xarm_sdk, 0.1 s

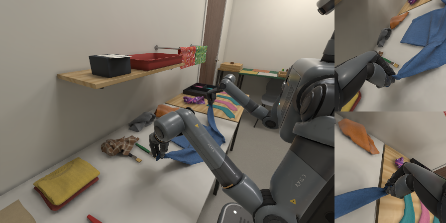R 501 -403 886, -1 -1 -100, 93 -38 0, 0, tips 14 37 124, 24 51 125, 6 50 125, -13 48 121. L 504 265 885, -1 0 -100, -82 58 1, 0, tips 14 -36 124, 24 -50 125, 6 -53 126, -13 -47 121. Base. Camera 232 672 1317, 47 -77 -43, -85 -53 2
right.set_servo_cartesian([500.7, -403.1, 886.2, -179.9, 0.8, 67.9])
right.set_gripper_position(0)
right.move_thumb(14.5, 37.4, 123.9)
right.move_index(23.8, 50.8, 125.0)
right.move_middle(5.6, 50.5, 125.3)
right.move_ring(-12.6, 47.6, 121.0)
left.set_servo_cartesian([503.8, 265.1, 885.1, 179.7, -0.5, -125.3])
left.set_gripper_position(0)
left.move_thumb(13.9, -35.9, 123.7)
left.move_index(23.7, -49.8, 124.7)
left.move_middle(5.6, -52.5, 126.2)
left.move_ring(-12.6, -47.5, 121.3)
base.move(0.0, 0.0, 0.0)

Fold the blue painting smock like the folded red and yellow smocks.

right.set_servo_cartesian([491.3, -406.2, 883.0, -182.1, -0.3, 65.9])
right.move_thumb(23.6, 80.4, 99.6)
right.move_index(21.9, 26.0, 111.4)
right.move_middle(5.6, 36.2, 117.2)
right.move_ring(-13.1, 48.0, 121.0)
left.set_servo_cartesian([493.8, 267.7, 881.9, 179.7, -0.6, -123.3])
left.move_thumb(23.4, -77.8, 99.7)
left.move_index(21.8, -24.7, 111.0)
left.move_middle(5.6, -37.4, 117.5)
left.move_ring(-12.1, -47.4, 121.2)
